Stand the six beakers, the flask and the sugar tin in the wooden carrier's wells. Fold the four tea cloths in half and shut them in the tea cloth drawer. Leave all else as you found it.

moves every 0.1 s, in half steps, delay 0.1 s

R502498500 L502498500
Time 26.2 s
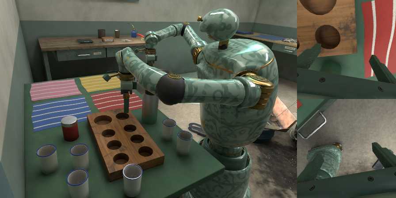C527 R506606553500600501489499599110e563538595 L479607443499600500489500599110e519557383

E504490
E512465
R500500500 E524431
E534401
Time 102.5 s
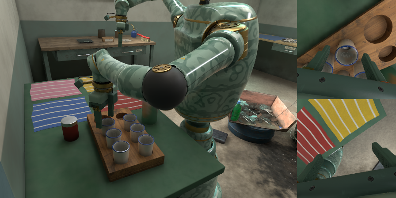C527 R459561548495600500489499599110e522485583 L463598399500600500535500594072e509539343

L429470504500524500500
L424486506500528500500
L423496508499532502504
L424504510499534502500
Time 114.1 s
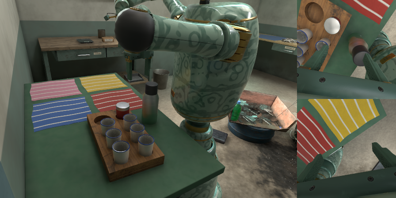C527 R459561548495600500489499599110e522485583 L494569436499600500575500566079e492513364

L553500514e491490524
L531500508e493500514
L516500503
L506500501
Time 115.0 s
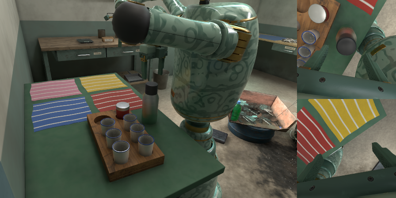C527 R459561548495600500489499599110e522485583 L506568439500600501575500566079e490511368

L502530501
L502544501498498499500
L500552500
L499554502499500502500
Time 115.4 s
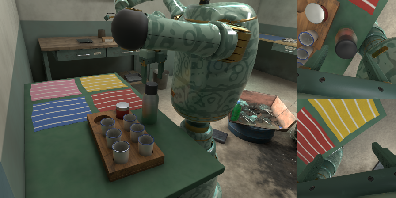C527 R459561548495600500489499599110e522485583 L506573439500600500575499566079e489515369

L500550500e496548503
L502544501e498546499
L501532498
L500518500
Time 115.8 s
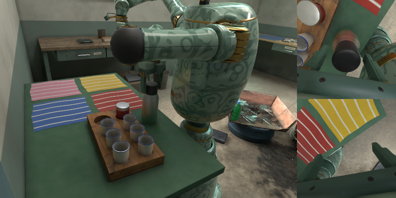C527 R459561548495600500489499599110e522485583 L506584439500600500575500566079e488525370

L500508500
hold
hold
hold
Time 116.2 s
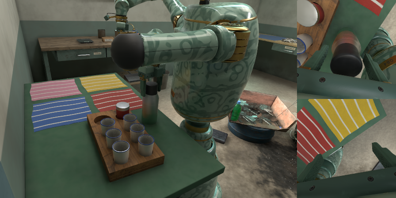C527 R459561548495600500489499599110e522485583 L506588439500600500575500566079e488527370

L503498499500500500460
L502498501500500500460
L500498500500500500460
L500500500500500500490
L500500500500500500490
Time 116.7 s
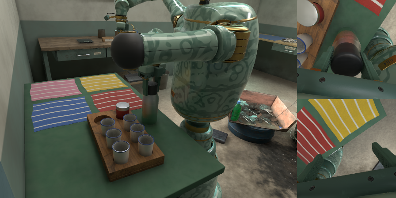C527 R459561548495600500489499599110e522485583 L506588439500600500575500566056e488527370

L500500500500500500490
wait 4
L500492500
L500482500
L502466501
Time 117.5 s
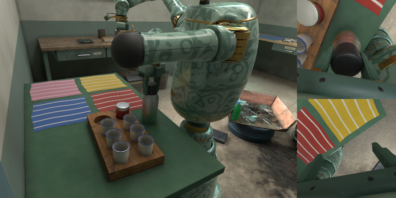C527 R459561548495600500489499599110e522485583 L506587439500600500575500566054e488527370

L502448501500500500490
L502430501500500500490
L498426499500500500490e507442495
L492426498
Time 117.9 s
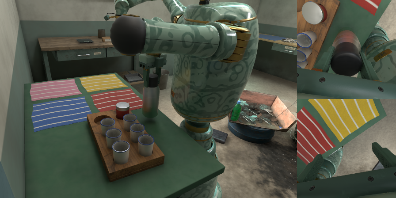C527 R459561548495600500489499599110e522485583 L506576439500600500575500566053e488518370

L485430495
L471436491
L458446486501498503500
L444460482502496501500
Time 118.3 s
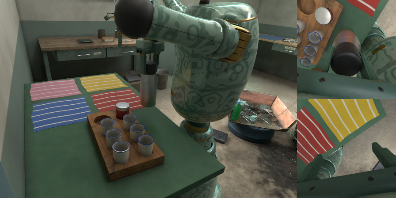C527 R459561548495600500489499599110e522485583 L501563438501600499575500566053e491507367

L435472478502494501500e513506473
L430486475500492500500e509514477
L426494473499492502500
L424496473499492502500
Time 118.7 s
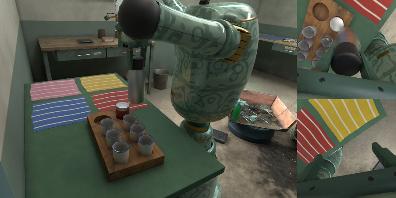C527 R459561548495600500489499599110e522485583 L488558433501600500572500570053e494507362

L424498474500490500500
L425498475500490500500
L425498475501490503500
L428500474501492503500
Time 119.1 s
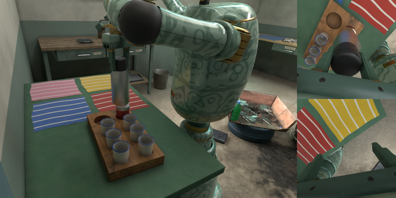C527 R459561548495600500489499599110e522485583 L472558427501600500567500574053e495510359

L433504477500492500500
L449516482500494500500e494524504
L463528489499496502500e495532502
L479540492
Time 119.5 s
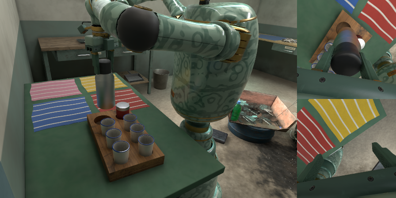C527 R459561548495600500489499599110e522485583 L459561422500600500563499578053e494513360

L488546497
L494546499
L498540499
L500528500
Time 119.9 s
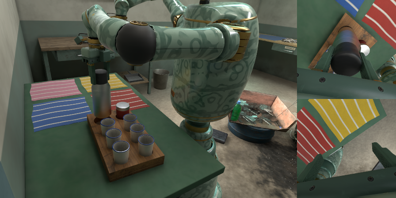C527 R459561548495600500489499599110e522485583 L456571421500600500563500578053e493521360

L501516498
hold
L502498501
hold
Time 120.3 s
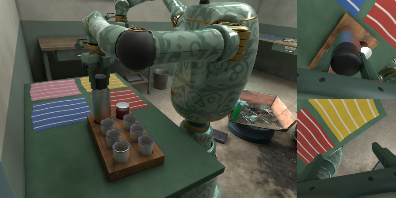C527 R459561548495600500489499599110e522485583 L456575421500600500563500578053e493524360

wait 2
L502498501
L502504501
L501508498
L501506498
L501506498
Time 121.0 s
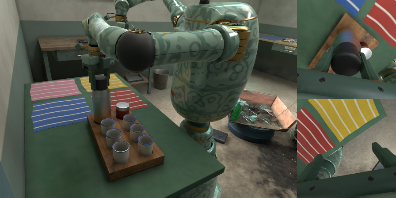C527 R459561548495600500489499599110e522485583 L456576421500600500563500578053e493525360

L502506501
L502508501
L502508501
L502506501
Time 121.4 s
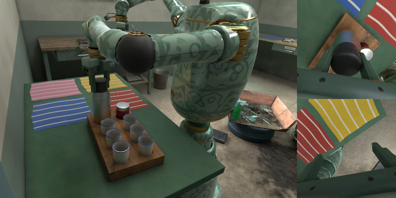C527 R459561548495600500489499599110e522485583 L456578421500600500563500578053e493526360

L502504501
L502506501
L502508501
L503508499
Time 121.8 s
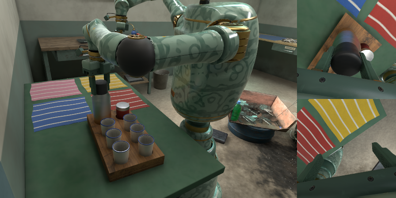C527 R459561548495600500489499599110e522485583 L456581421500600500563500578053e493528360

L501506498
L500506500
L502506501
L502506501
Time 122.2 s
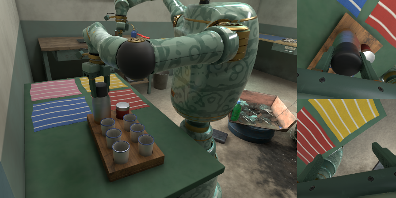C527 R459561548495600500489499599110e522485583 L456583421500600500563500578053e494529360

L503508499
L500496500
hold
hold
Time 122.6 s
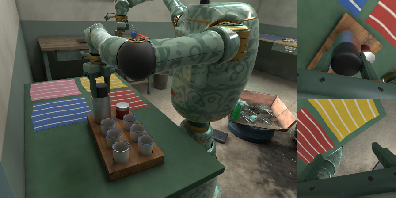C527 R460561548495600500489499599110e522485583 L456584421500600500563501578053e494529360

hold
hold
hold
L503498499502500501523
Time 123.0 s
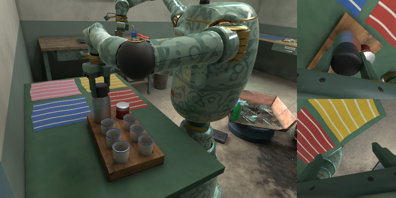C527 R459561548495600500489499599110e522485583 L456584421500600500563500578053e494529360

hold
hold
L500500500
hold
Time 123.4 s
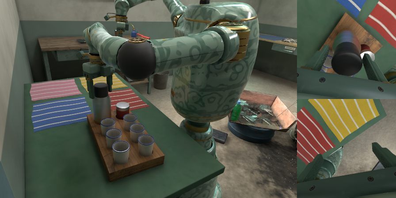C527 R459561548495600500489499599110e522485583 L456583421500600500563500578076e494529359

hold
hold
L502490501
L502478501
L500458500
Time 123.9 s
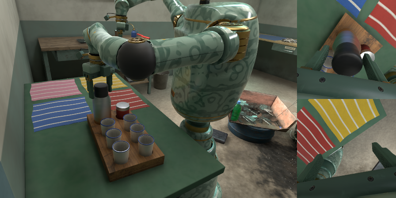C527 R459561548495600500489499599110e522485583 L456583421500600500563500578076e494529359

L500442500
L500434500
L500436500
L500450500
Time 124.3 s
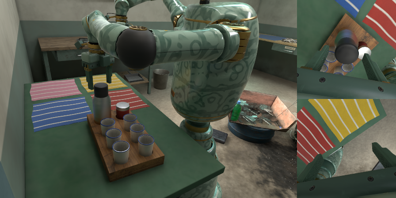C527 R459561548495600500489499599110e522485583 L456572421500600500563500578076e494522359

L502468501
L503486499
L500494500
hold
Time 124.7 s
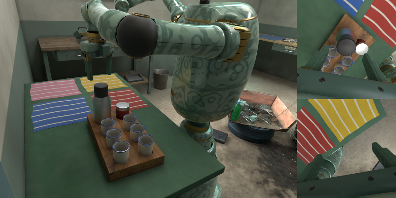C527 R459561548495600500489499599110e522485583 L456565421500600500563500578076e494517360

hold
E499500
L503500499 E487498
E466496
E437492
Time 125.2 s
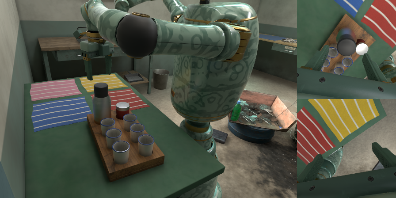C527 R459561548495600500489499599110e522485583 L456565421500600500563500578076e494516360

E407488
E379484
E356481
E339478
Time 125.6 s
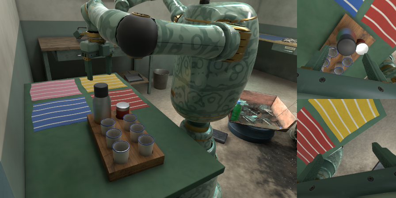C527 R459561548495600500489499599110e522485583 L456565421500600500563500578076e494516360

E330477
E327477
E331478
E343479
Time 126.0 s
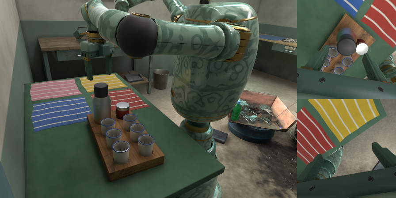C527 R459561548495600500489499599110e522485583 L456565421500600500563500578076e494516360

E361481
E386484
E415489
E447493
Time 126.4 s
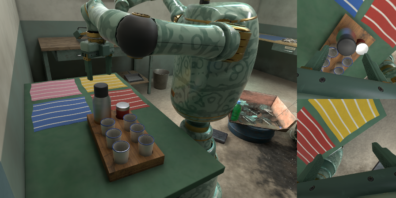C527 R459561548495600500489499599110e522485583 L456565421500600500563500578076e494516360

hold
hold
hold
hold
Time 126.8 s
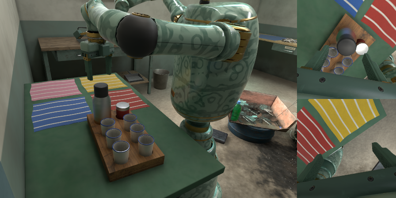C527 R459561548495600500489499599110e522485583 L456565421500600500563500578076e494516360

hold
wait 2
B498499501
B495497503
B491493505
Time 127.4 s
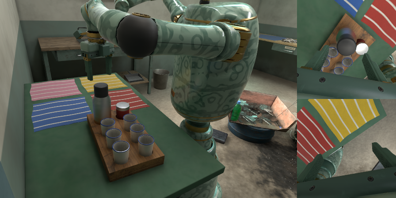C527 R459561548495600500488499599110e522485583 L456565421500600501563500578076e494516360

B487490507
B482487510
B478484512
B474481514
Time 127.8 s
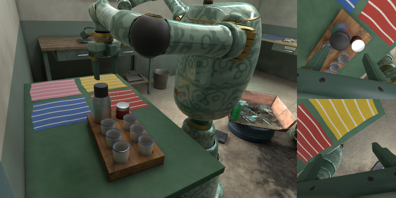C527 R463561550495600500486499599110e524485586 L463565424500600500561500579076e501516363

B471479516
B468476518
B465474519
B462472520
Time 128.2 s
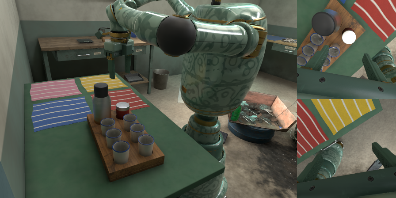C527 R469561555495600500482499598110e529485594 L474565428500600501557500582076e516516370

B460470522
B458469523
B457468524
B455467525
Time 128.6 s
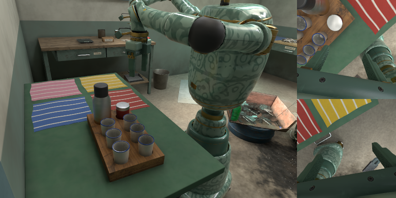C527 R480561563495600499475499597110e536485605 L494565438500600500551500586076e537516380

B454465526
B454465526
B454465525
B454466525
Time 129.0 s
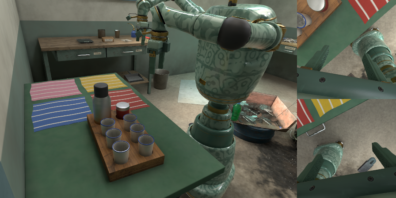C527 R490561573495600499468499595110e542485619 L513565449500600500545500589076e560516395

B455467525
B457468524
B458468523
B460470522
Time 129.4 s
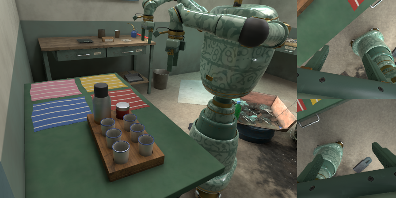C527 R499561583495600499461499592110e548485633 L531565461499600500538500592076e582516410

B462472521
B464474520
B467476518
B471478516
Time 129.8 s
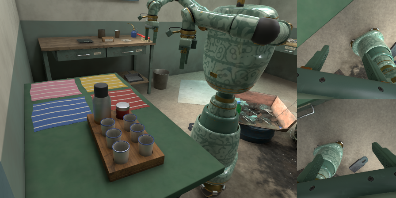C527 R506561592495600498456499590110e552485645 L545565472500600500533500594076e599516425

B475481514
B478484512
B482487510
B486490508
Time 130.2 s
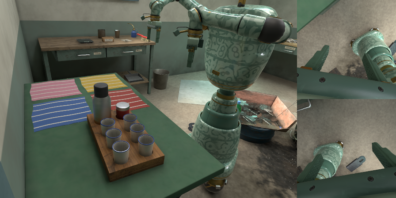C527 R509561597495600498453500588110e554485653 L553565479500600500529500596076e611516435

B490493505
B494496503
hold
hold
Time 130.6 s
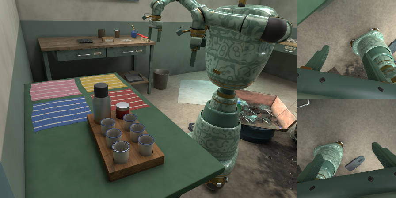C527 R511561600495600498451499587110e555485657 L557565482499600500528500596076e615516440

hold
hold
hold
R502504501 L502504501
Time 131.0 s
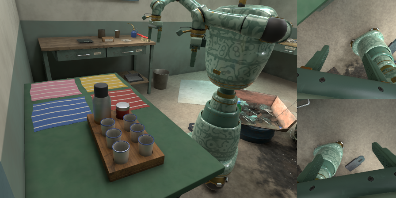C527 R511561600495600498451499587110e555485657 L557565482500600500528500596076e616516440

R500516500e497514498 L500518500e499496497
R498534499e495530497 L498536499e498500496
R498550499501500498500e494536494 L499548497501500498500e496514492
R498554499e494536494 L499552497e494524491
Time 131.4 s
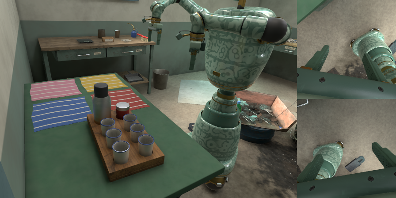C527 R511566600496600498451499587110e554488656 L557570482500600500528500596076e615517439

R501546498e498534496 L501546498e493524493
R503540499e501534498 L502540501e493524493
R503536502e503536499 L503536502e493522493
R502526501499500502500e508532503 L503526502499500502500e494516494
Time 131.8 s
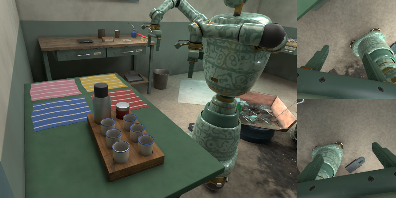C527 R511575600496600498451499587110e554495655 L557579482500600501528499596076e614522438

R502508501 L502508501e499500497
hold
hold
hold
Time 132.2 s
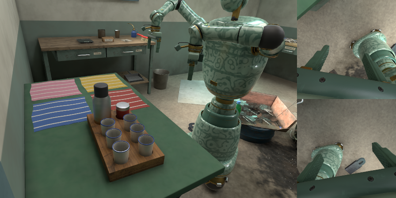C527 R511578600495600498451499587110e555499656 L557582482499600500528500596076e614523437

hold
E502500
E517501
E544502
